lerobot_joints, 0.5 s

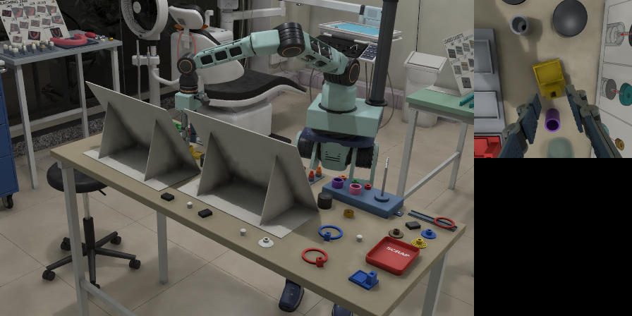R joints 19 61 -59 77 52 70 15, 398 -464 921, -1 0 -100, 99 -11 -1, 40. Torso joints 367. Base. Camera 2048 295 1676, -86 -30 -41, -34 94 3
{"j1.pos": 19.5, "j2.pos": 61.1, "j3.pos": -58.6, "j4.pos": 77.3, "j5.pos": 52.0, "j6.pos": 70.4, "j7.pos": 14.8, "grip.pos": 29, "t1.pos": 366.7, "forward.pos": 0.0, "left.pos": 0.0, "turn_left.pos": 0.0}

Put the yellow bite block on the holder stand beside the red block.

{"j1.pos": 19.8, "j2.pos": 62.7, "j3.pos": -57.0, "j4.pos": 78.1, "j5.pos": 53.1, "j6.pos": 67.8, "j7.pos": 14.4, "grip.pos": 29, "t1.pos": 366.8, "forward.pos": 0.0, "left.pos": 0.0, "turn_left.pos": 0.0}
